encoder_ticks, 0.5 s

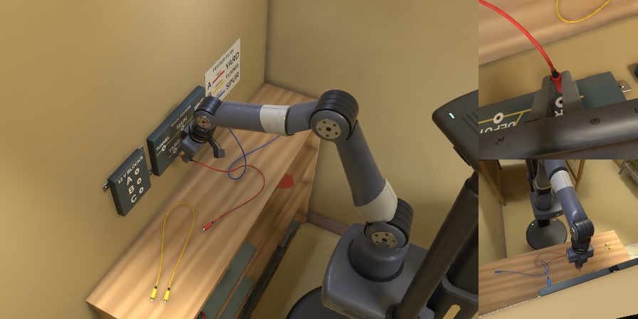R joints -5 37 65 -2 55 6, 663 43 214, 38 1 -93, 1 100 1, 12. Torso joints 479. Base. Camera 75 841 1235, 32 -61 -73, -89 -46 0
1996,2473,2787,2029,2678,2118,12,479,0,0,2048

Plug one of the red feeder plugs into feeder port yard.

2002,2479,2779,2033,2681,2110,0,479,0,0,2048
